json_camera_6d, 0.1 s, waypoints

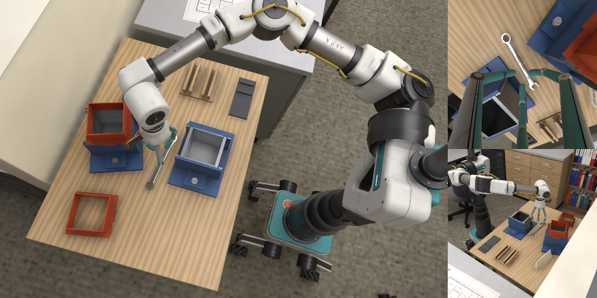R -199 5 939, -10 35 93, -20 -92 33, 34, tips 0 -24 200, 20 12 199, -20 12 199. Base. Camera 987, 10 -35 -93
{"arm": {"position": [-0.199, 0.005, 0.939], "rotation": [-0.975, 0.149, -0.162, -0.196, -0.925, 0.327], "gripper": 0.034, "thumb": [0.000, -0.024, 0.200], "index": [0.020, 0.012, 0.199], "middle": [-0.020, 0.012, 0.199]}, "base": [0.000, 0.000, 0.000]}

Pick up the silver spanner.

{"arm": {"position": [-0.201, 0.012, 0.958], "rotation": [-0.976, 0.145, -0.162, -0.191, -0.926, 0.327], "gripper": 0.033, "thumb": [0.000, -0.023, 0.199], "index": [0.020, 0.012, 0.199], "middle": [-0.020, 0.011, 0.200]}, "base": [0.000, 0.000, 0.000]}
